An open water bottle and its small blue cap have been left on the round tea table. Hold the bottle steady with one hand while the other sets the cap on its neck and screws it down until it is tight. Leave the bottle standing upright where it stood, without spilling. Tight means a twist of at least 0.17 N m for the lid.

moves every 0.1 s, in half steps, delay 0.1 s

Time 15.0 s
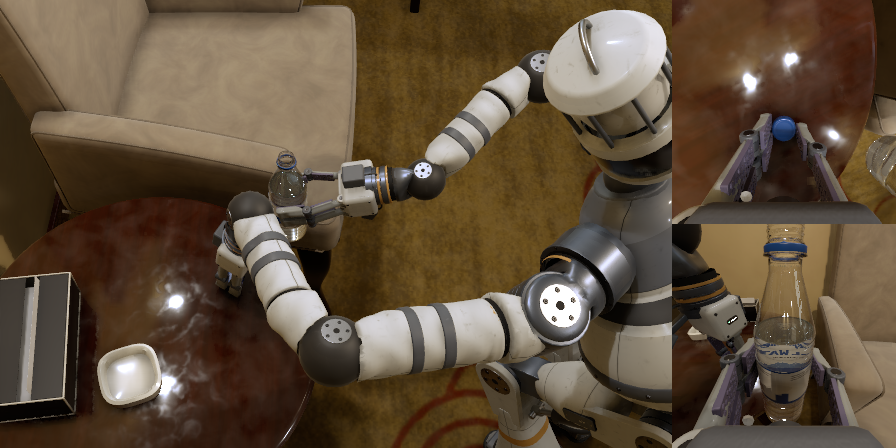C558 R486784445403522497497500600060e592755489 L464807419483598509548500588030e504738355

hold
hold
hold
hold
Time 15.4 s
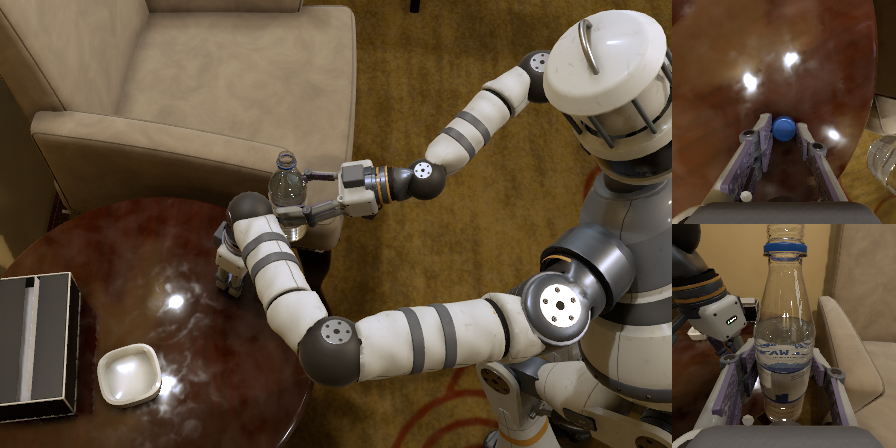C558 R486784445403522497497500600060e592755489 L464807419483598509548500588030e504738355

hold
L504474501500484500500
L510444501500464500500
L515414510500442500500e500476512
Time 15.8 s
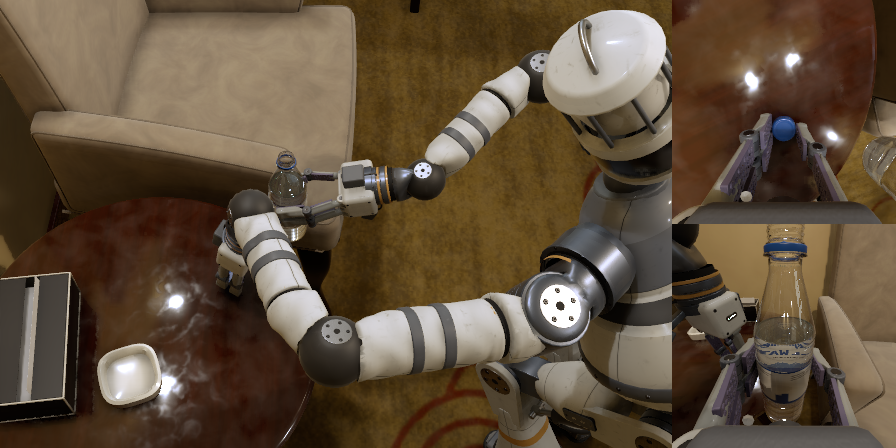C558 R486784445403522497497500600060e592755489 L464804419482598508541500591030e504737355

L520398519500428500500e500464526
L523388525500420500500e500454542
L524384530500418500500
L524388532500420498500
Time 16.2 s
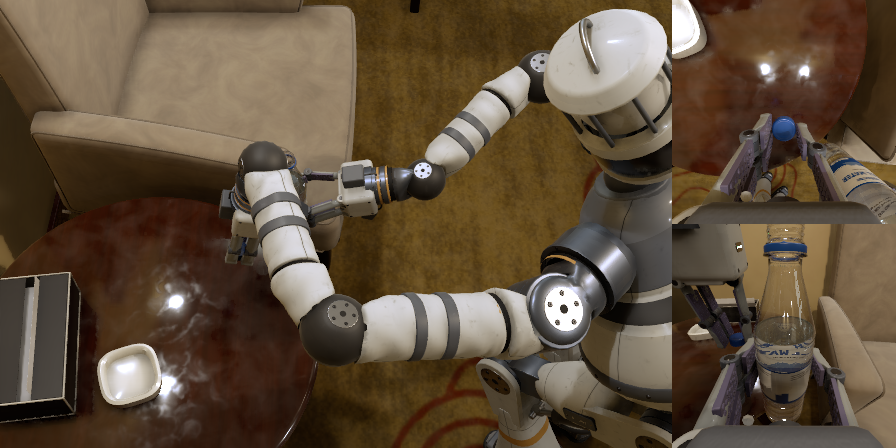C558 R486784445403522497497500600060e592755488 L468784423480598500494499600030e504731359

L524388532500420498500
L526386534498418500500
L529388536498416500500e523446584
L531396539500416500500
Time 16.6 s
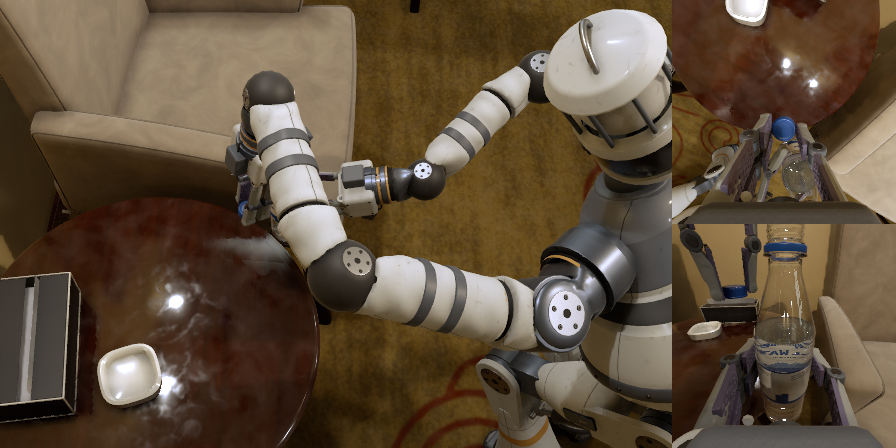C558 R486784445403522497497500600060e592755488 L472762429484598489442500581030e507719372

L535406541500416500500
L542428550498418502500
L549454559498420502500
L545484557500436502500
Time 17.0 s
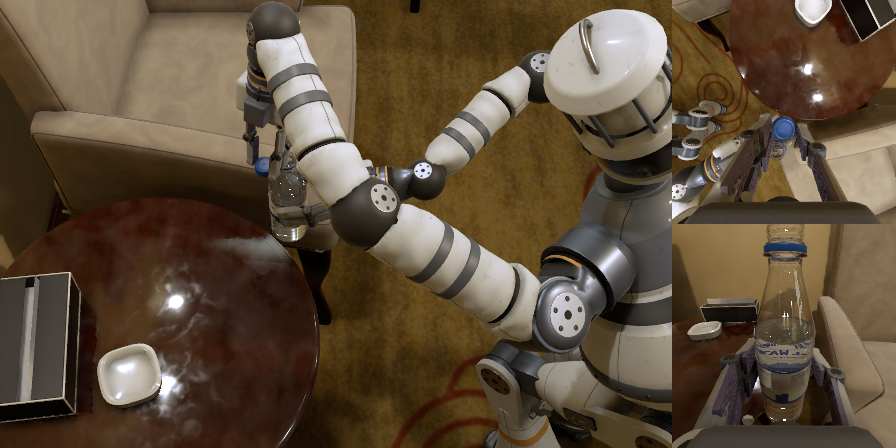C558 R486784445403522497497500600060e592755488 L480745438493598482407500536030e513710390

L536502545500456500500
L521508525500476500500
L509504509
L502500500
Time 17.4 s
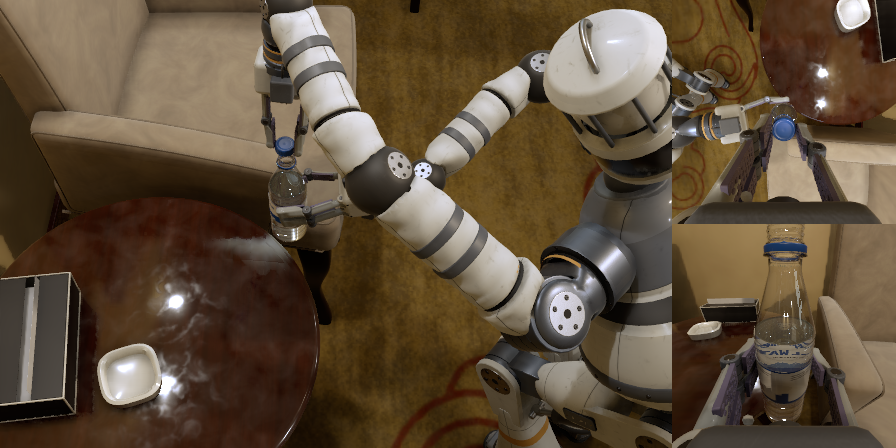C558 R486784445403522497497500600060e592755488 L486745446498598480400500510030e518709401

hold
hold
L500512500
L500524500
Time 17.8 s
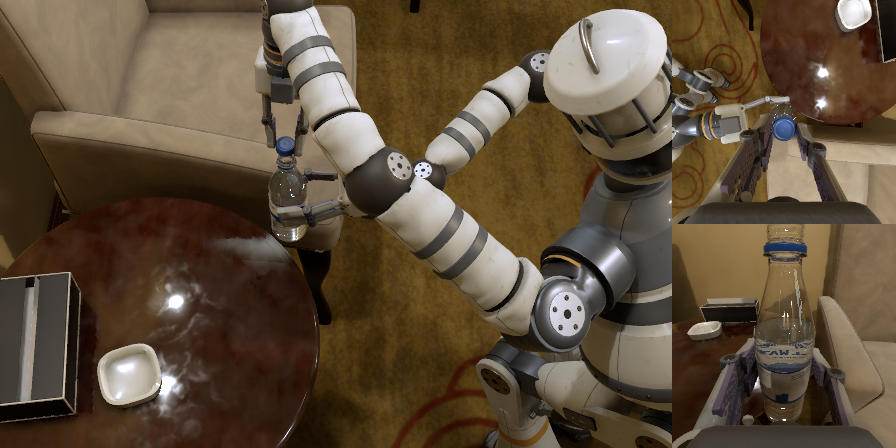C558 R486784445403522497497500600060e592755488 L486745446498598480400500510030e518709401

L500528500
L502522500502500498500
L502516500
L500514500
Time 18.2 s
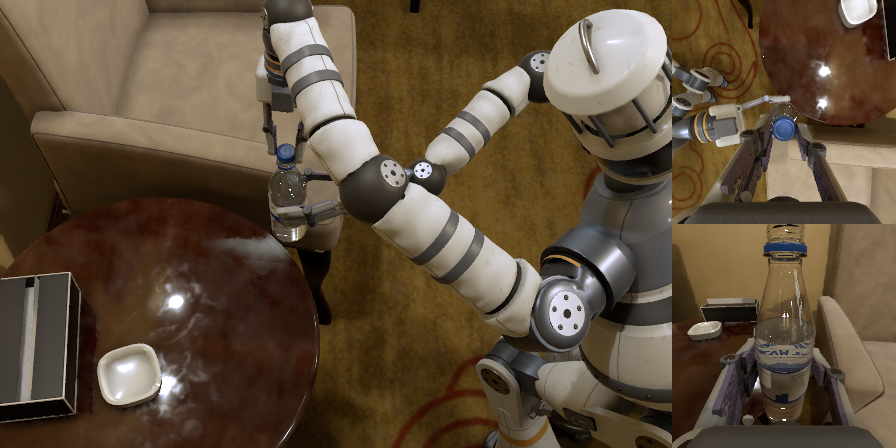C558 R486784445403522497497500600060e592755488 L486750446498598481400500510030e516710399

L498512500
L500512500
hold
hold
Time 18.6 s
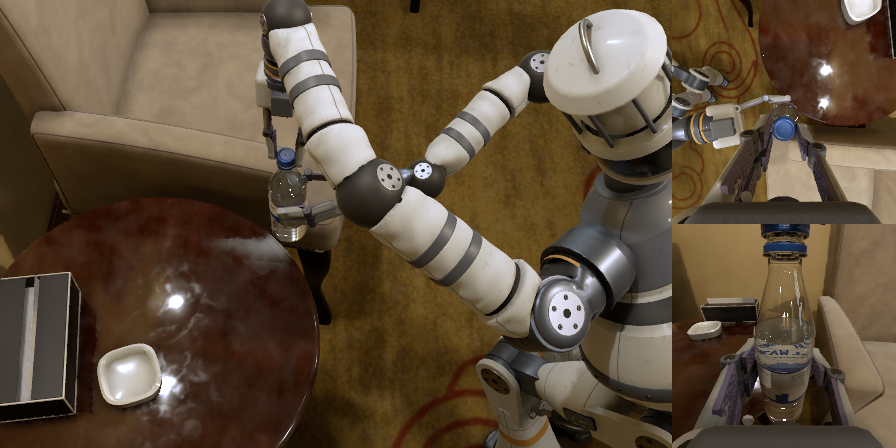C558 R486785445403522497497500600060e592755488 L486752446498598481400500510030e515711398

hold
L500502500500532500500
L502502500500568502500
L502502498500598502500e489496462
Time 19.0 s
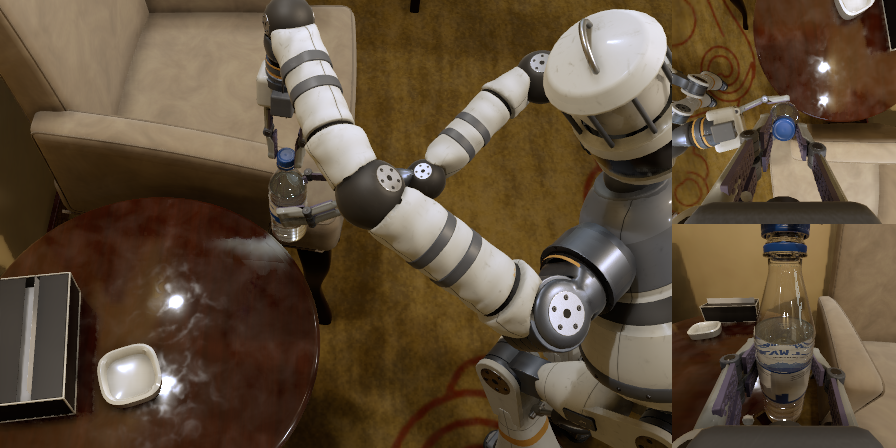C558 R486785445403522497497500600060e592755488 L486752446496598481403500523030e515711397

L503502496500612500500
L501502496500618500500e483504449
L501502496500622500500
L500502498500620500500e483512447
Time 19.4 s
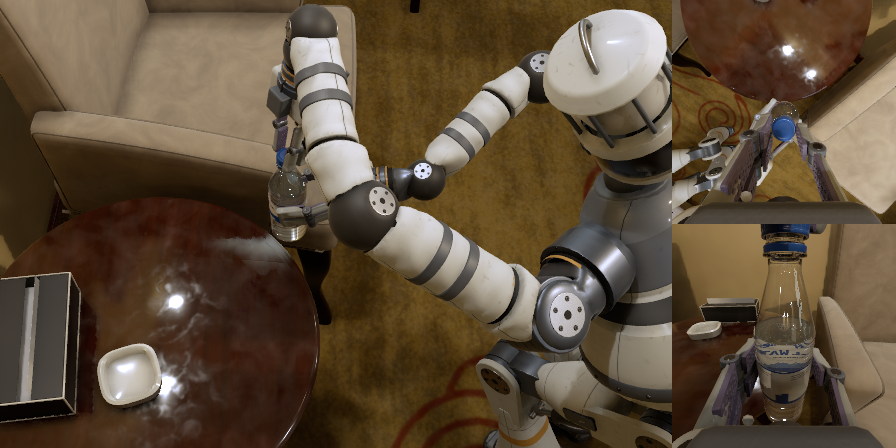C558 R486784445402522497497500600060e592755488 L486752445483598489446500584030e513710389

L500502498500620500500
L500502498500620500500e483524449
L499502496502622500500
L498502498502620500500
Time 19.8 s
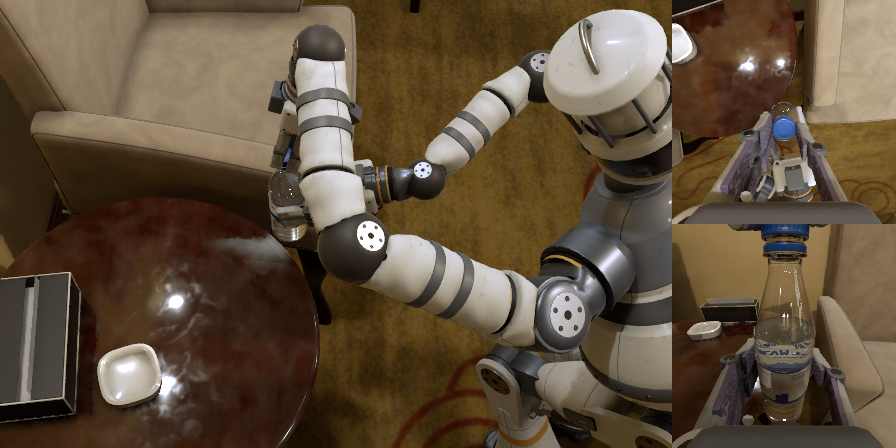C558 R486784445403522497497500600060e592755489 L487752445481598505525500597030e510713379

L498502498500620500500e488524470
L498502500500620500500
L498502500500622500500
L498502500500620502500e492522501
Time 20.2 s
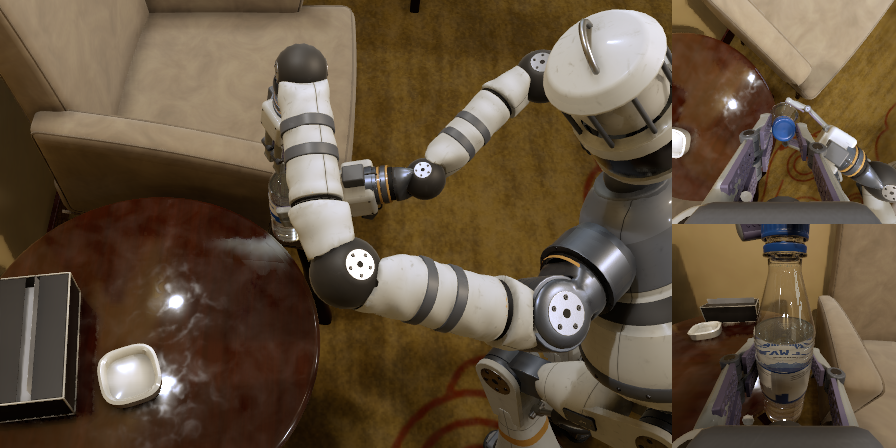C558 R486784445403523497498501600060e592755489 L486752444491598518589499547030e507717372

L498502500500620502500
L496502501500620500500
L496502501502620500500
L499502504502622502500e500508546
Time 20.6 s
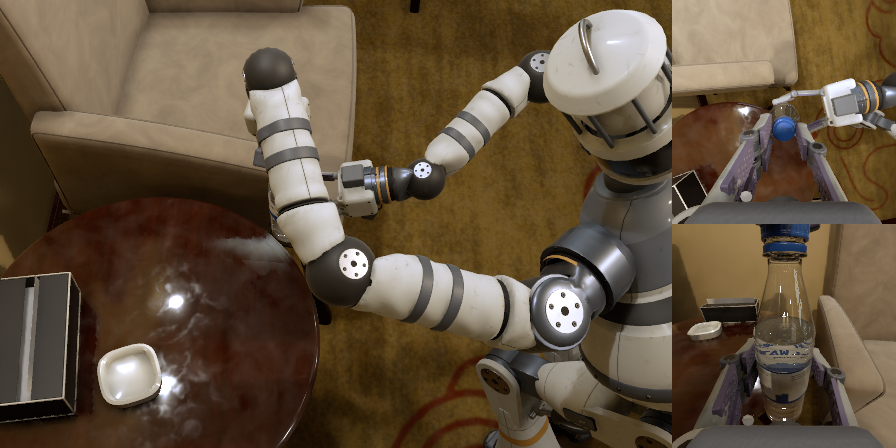C558 R486784445403523498498501600060e592755488 L485752444508598519594499466030e506721375

L499502504501620504500
L499502506500618502500
L499502506500616502500
L499502504502610502500e519484553
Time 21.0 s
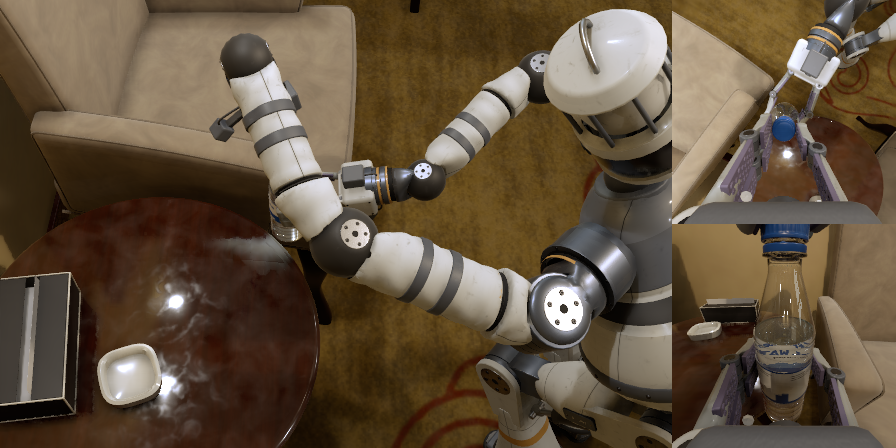C558 R486784445402522498498501600060e592755488 L485752445519598507539499408030e507721385

L499502504502600502500
L500500502502582502500
L501500504502564502500e513488524
L502500502502540500500
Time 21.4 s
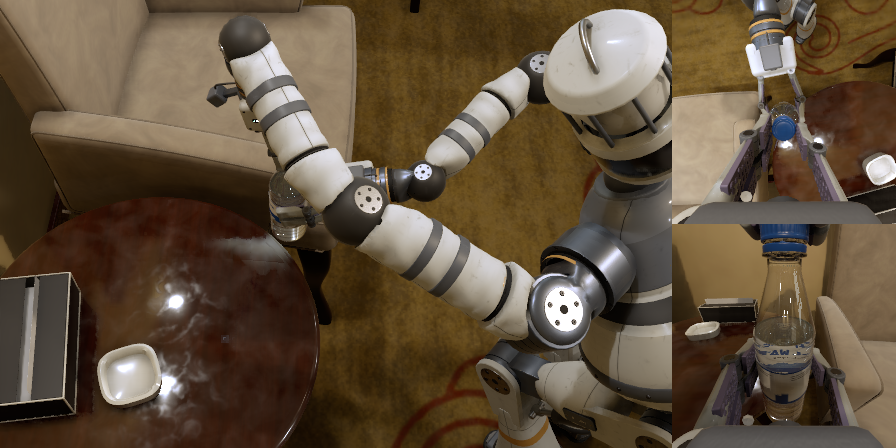C558 R486784445402522499499500600060e592755488 L485752445520598495478500402031e511719396

hold
hold
hold
R502498498500498500540 L500500500500504500490
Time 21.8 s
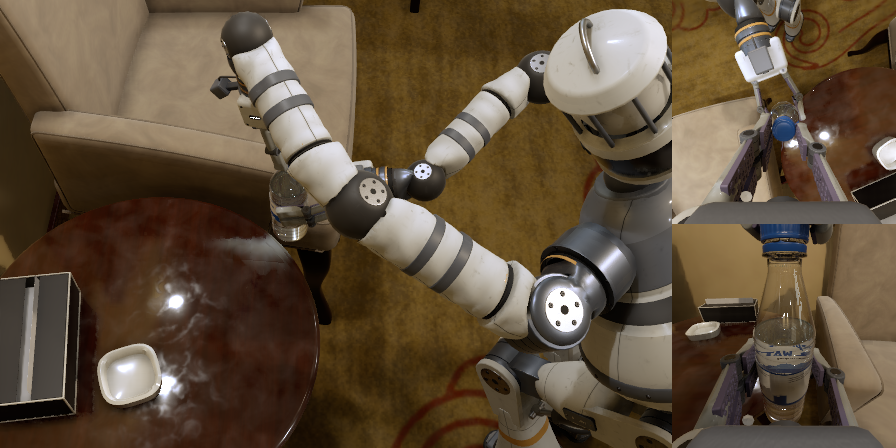C558 R486784445403522499499500600059e592755488 L485752445519598494467500406030e512717397

hold
hold
hold
hold
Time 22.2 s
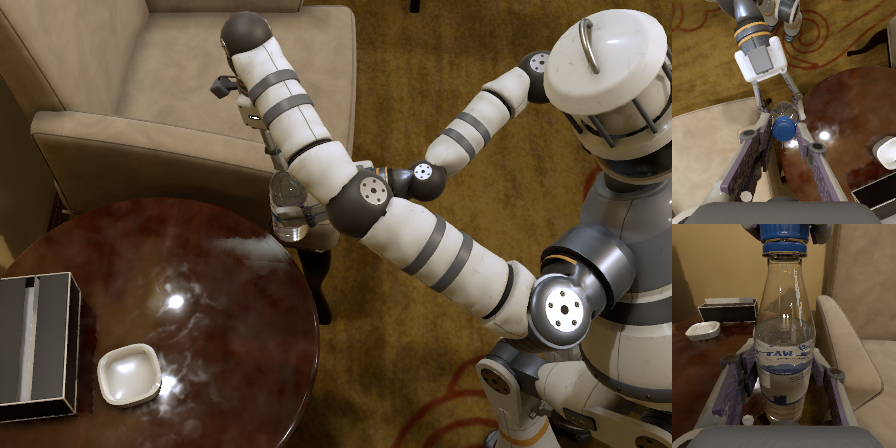C558 R486784445403522499499501600062e592754488 L485753445519598493466500406030e512717398

R500500502
hold
hold
R504500501 L498496498500496500500
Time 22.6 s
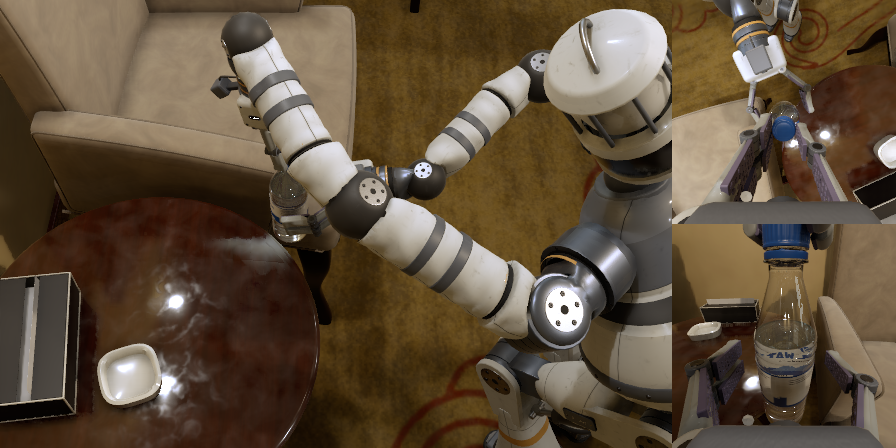C558 R486784445403522498498500600100e592754488 L485753445519598493465500406030e512718397

R522496501 L489496492500480502500
R544490500502500500500e522502531 L478494483500462502500
R568484501e532498545 L465494473500440500500
R583482501e536490547 L456496466500426500500
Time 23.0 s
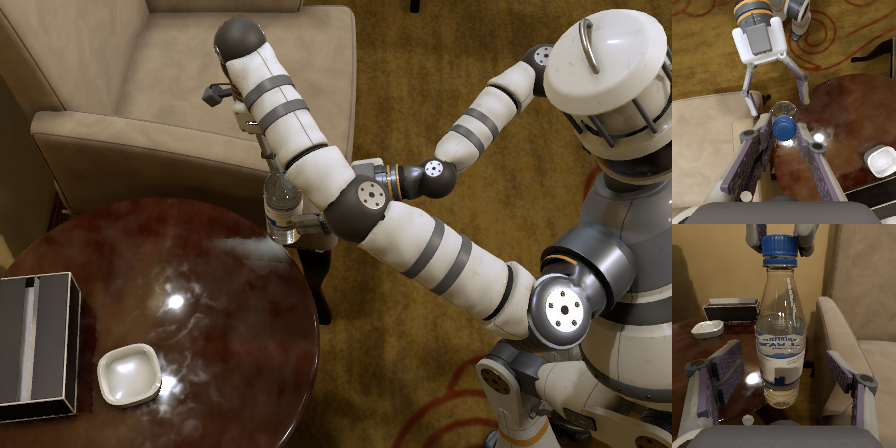C558 R492783445403522498498500600100e594754491 L482752443519598497482500402030e511717396

R572482502 L451494463500418500500
R552488501 L451494463502416500500
R526494502 L451496463502416500500
L451498463500416500500
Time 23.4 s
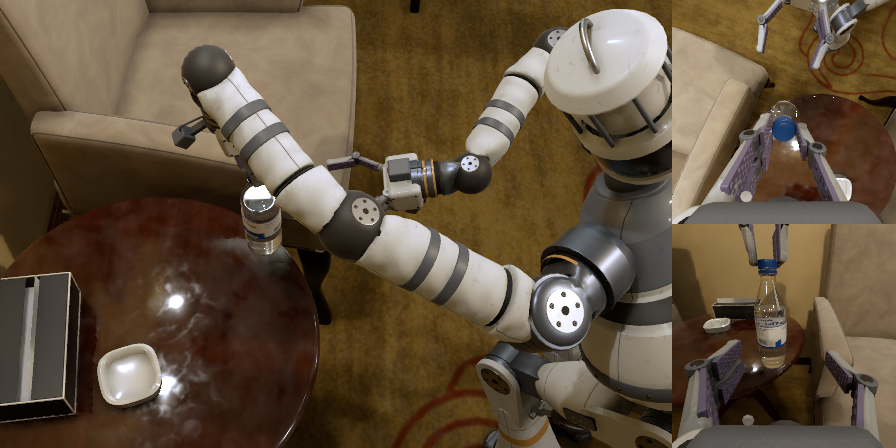C558 R505780446403522498498500600100e600752499 L472752436519598508538501408030e509718390

R500500500 L452496463500416500500
L451496463500414500500
L452496463500416502500
L452496465500416500500
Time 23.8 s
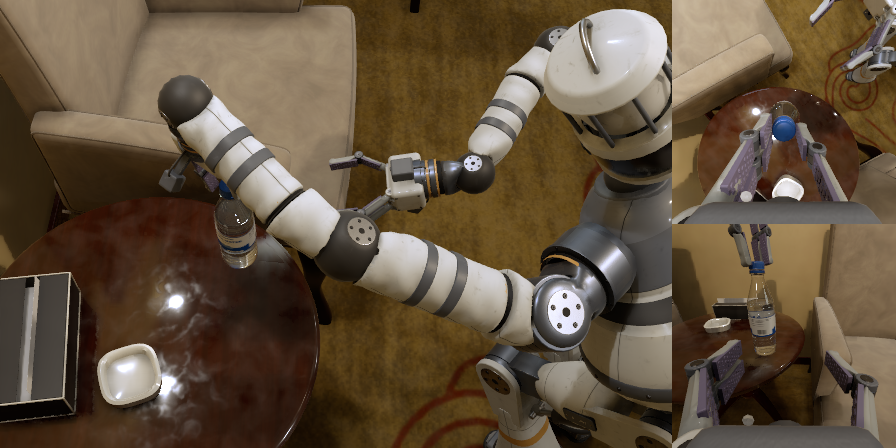C558 R505780445403522498498500600100e601752500 L462752429511598517583500445030e508717382

L452496465502416500500e496504471
L452496465502416500500
L452498467500416502500
L454496468500416500500
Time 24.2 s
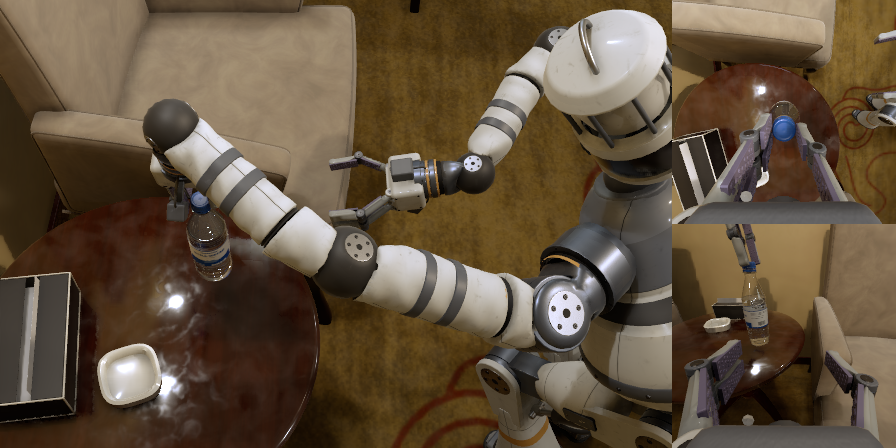C558 R505780446403522498498500600099e601752500 L453752422500598521600500500030e507718376

L454496468500416500500
L454498468500418500500
L459504472500428502500
L468510480500444502500
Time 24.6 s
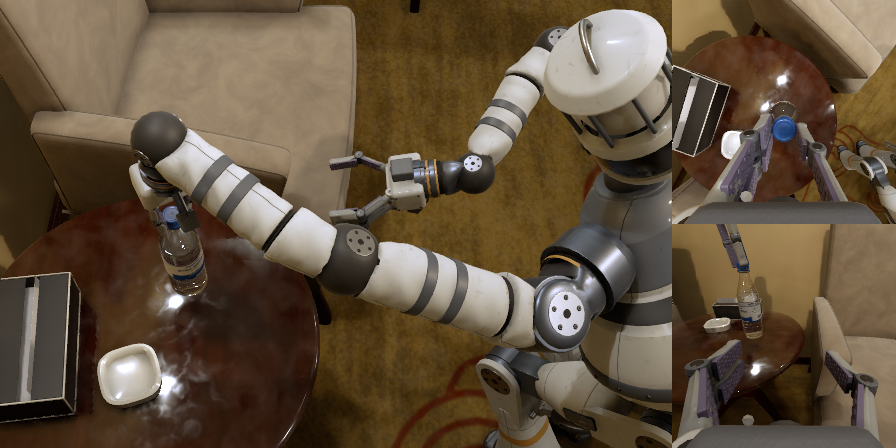C558 R505780446403522498498500600099e601752500 L443752415489598517584499554030e507717377

L482516487500468502500
L493520495
L500514500500498500500
hold
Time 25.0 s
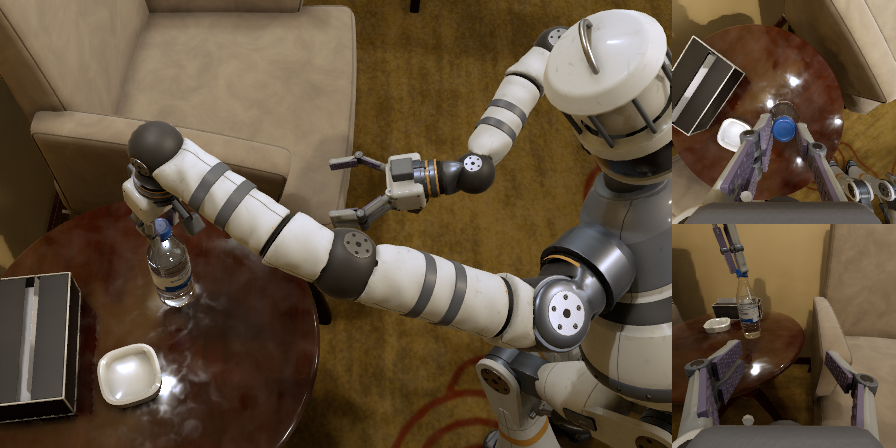C558 R505780446403522498498500600099e601752500 L440756413485598514572501570030e507718376

hold
hold
L500500500500500500530
hold
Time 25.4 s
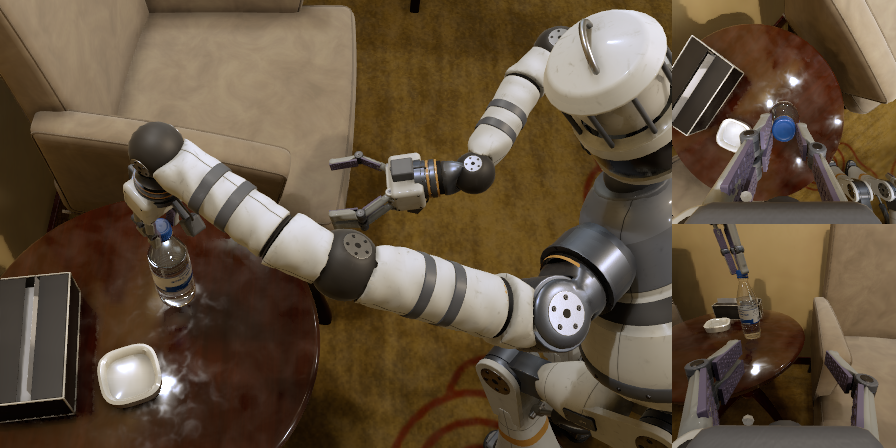C558 R505780446403522498498500600099e601752500 L440756413485598514571500570030e507719376

hold
hold
hold
hold
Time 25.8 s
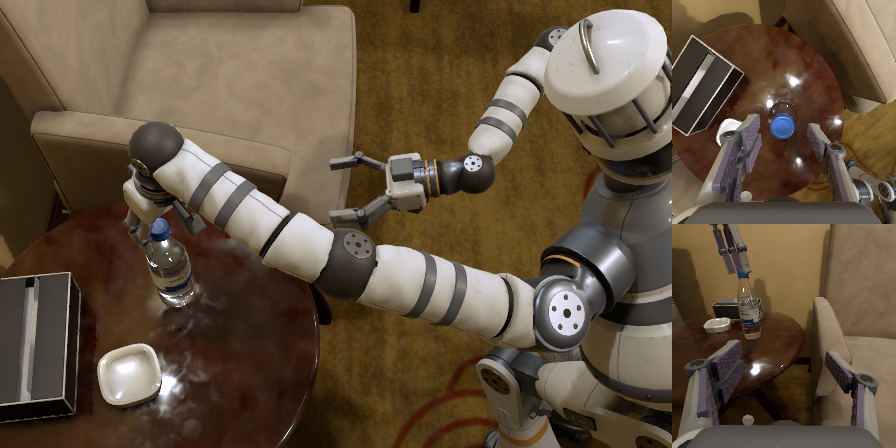C558 R505780446403522498498500600099e601752500 L440756413485598514571500570060e507719376

L502498498
L511486493
L522470489
L534454484e508484459
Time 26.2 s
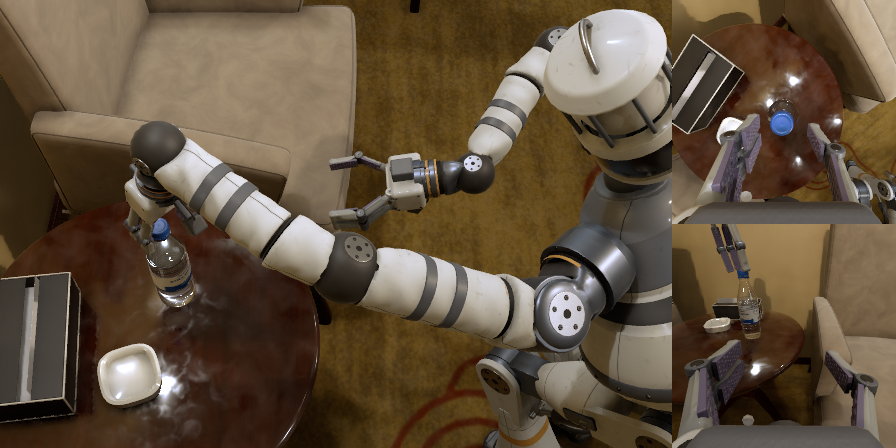C558 R505780446403522498498500600099e601752500 L441754412485598514571500570060e507718374

L541446483e510484457
L536452485
L528466490
L515484494500500498500
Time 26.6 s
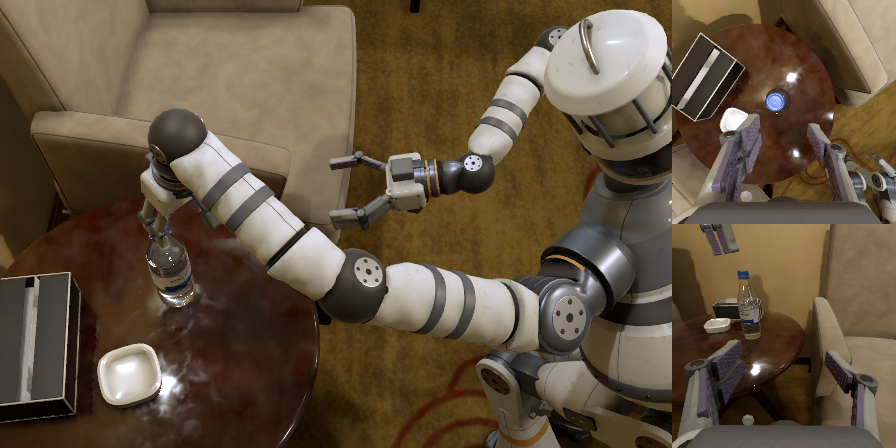C558 R505780446403522498498500600100e601752500 L449745409485598515571501570060e509715366

hold
hold
hold
hold
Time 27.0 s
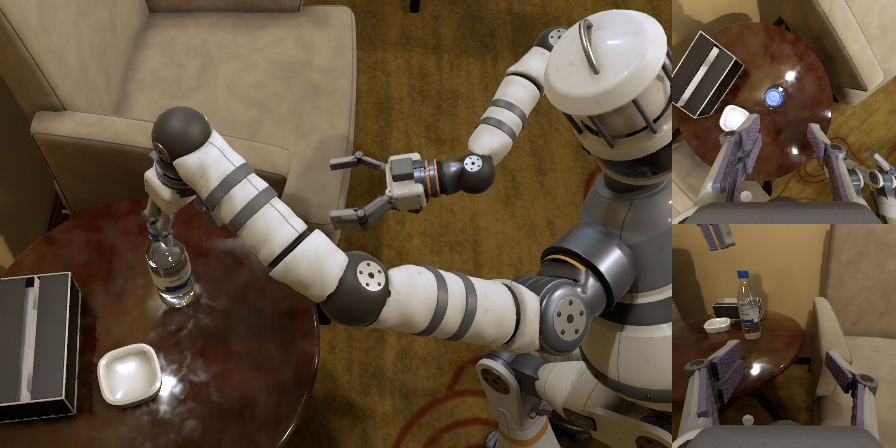C558 R505780446403522498498500600099e601752500 L450743409485598515571500570060e509714365

hold
hold
hold
hold
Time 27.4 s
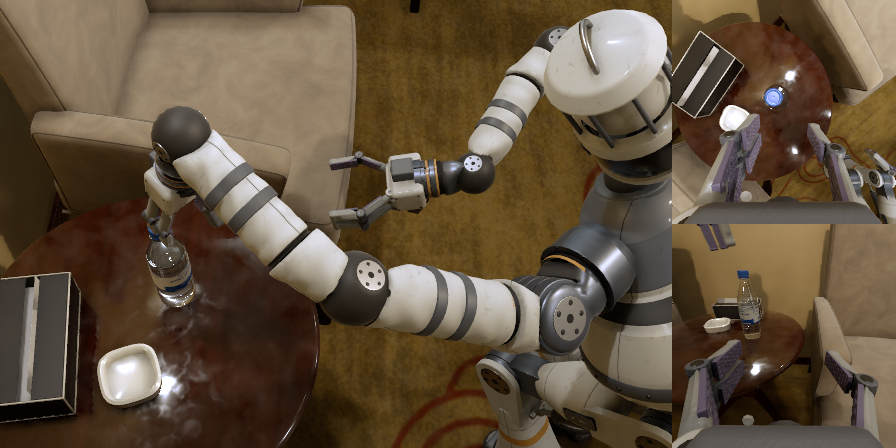C558 R505780446403522498498500600099e601752500 L450743409485598515571500570060e509714365

hold
hold
hold
hold
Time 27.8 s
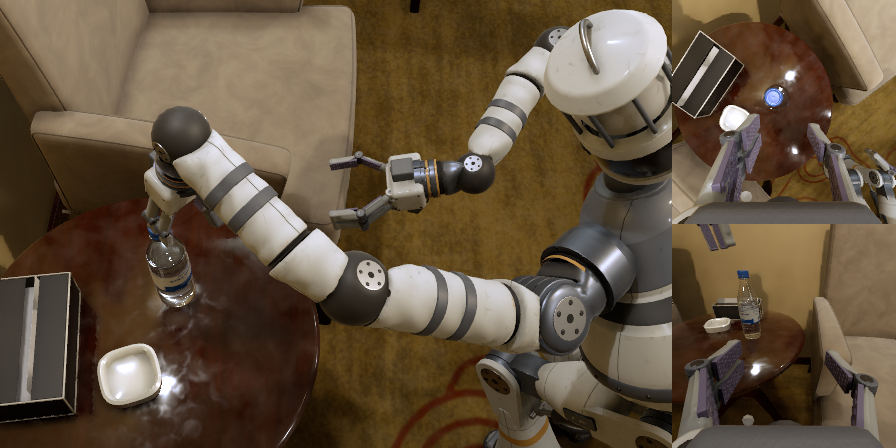C558 R505780446403522498498500600099e601752500 L450743409485598515571500570060e509714365

done
